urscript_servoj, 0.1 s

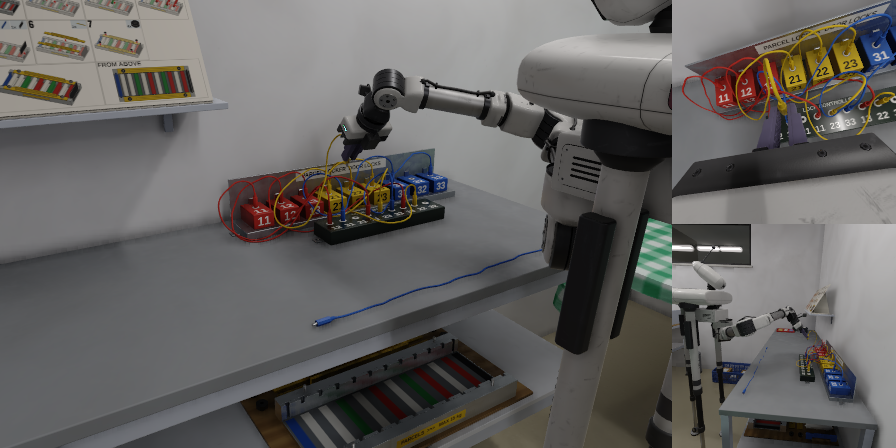R joints 51 105 -74 106 74 -79 62, 838 41 205, 66 -1 -75, -4 -100 -2, 11. Torso joints 574. Base. Camera -209 723 511, 79 -49 -36, -52 -85 0
servoj([0.8829, 1.8369, -1.2943, 1.8569, 1.2884, -1.3842, 1.0892])
rq_move(229)
set_torso([0.574])
set_base([0.000, 0.000, 0.0000])

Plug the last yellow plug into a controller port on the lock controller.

servoj([0.9620, 1.7639, -1.3734, 1.9598, 1.1400, -1.2953, 1.1000])
rq_move(254)
